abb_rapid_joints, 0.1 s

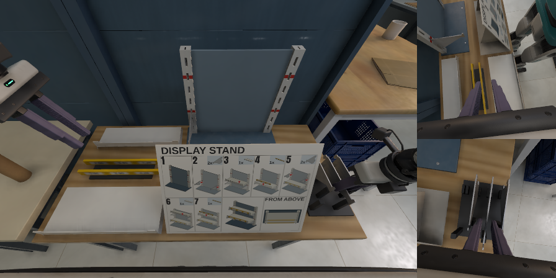R joints 92 92 -114 119 -107 61 -149, 359 -431 85, 17 0 -99, 1 -100 0, 24. L joints 121 76 -113 107 -64 84 -60, 405 317 279, 1 -34 -94, -100 -1 0, 28. Torso joints 389. Base. Head 0 51. Camera 146 0 592, 63 0 -78, 0 -100 0
T_ROB_R: MoveAbsJ [91.6,91.5,-114.4,118.7,-106.7,61.5,-149.0], vmax, fine, tool0;
T_ROB_R: g_MoveTo 24.2;
T_ROB_L: MoveAbsJ [121.2,75.9,-113.3,106.9,-63.8,84.2,-59.7], vmax, fine, tool0;
T_ROB_L: g_MoveTo 27.6;
Set_torso [388.7];
Set_base [0.0,0.0,0.0];
Set_head [-0.1,51.0];

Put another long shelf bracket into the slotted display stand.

T_ROB_R: MoveAbsJ [89.3,90.1,-115.7,117.5,-108.5,58.0,-147.7], vmax, fine, tool0;
T_ROB_L: MoveAbsJ [121.2,75.9,-113.3,107.0,-63.8,84.2,-59.6], vmax, fine, tool0;
Set_base [-0.1,0.0,0.0];
Set_head [-0.2,50.9];
